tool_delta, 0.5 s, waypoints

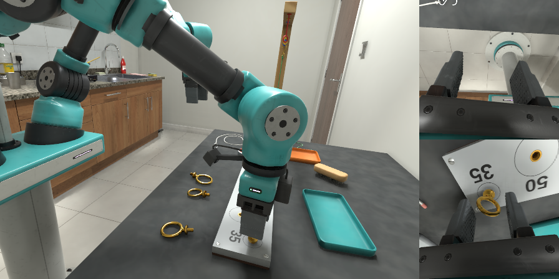R 98 266 348, 0 100 0, 40 0 92, 43. L -33 131 799, 7 100 -3, -40 0 -92, 65. Camera 331, 2 33 95, 100 -6 0

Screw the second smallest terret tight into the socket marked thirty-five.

R500500501500500457457 L500500500
